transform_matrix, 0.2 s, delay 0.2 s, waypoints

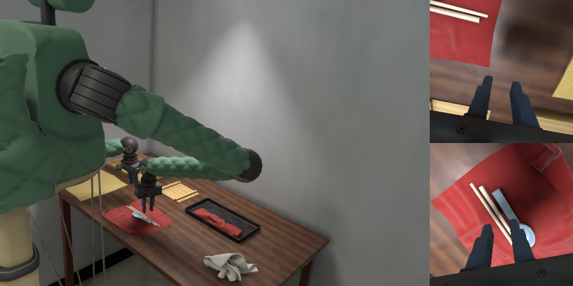R 480 50 66, 0 0 -100, -95 30 0, 24. L 552 254 92, 15 0 -99, -1 100 0, 26. Base. Camera -443 -1088 957, 71 60 -35, 67 -74 9
right matrix: -0.299 -0.954 -0.003 0.480 -0.954 0.299 0.001 0.050 0.000 0.003 -1.000 0.066; gripper: 0.024
left matrix: -0.989 -0.009 0.149 0.552 -0.009 1.000 0.003 0.254 -0.149 0.002 -0.989 0.092; gripper: 0.026
base: 0.000 0.000 0.000

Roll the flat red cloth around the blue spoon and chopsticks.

right matrix: -0.525 -0.851 0.004 0.501 -0.851 0.525 -0.002 0.035 0.000 -0.004 -1.000 0.071
left matrix: -0.992 -0.009 0.124 0.554 -0.009 1.000 0.004 0.248 -0.124 0.003 -0.992 0.088
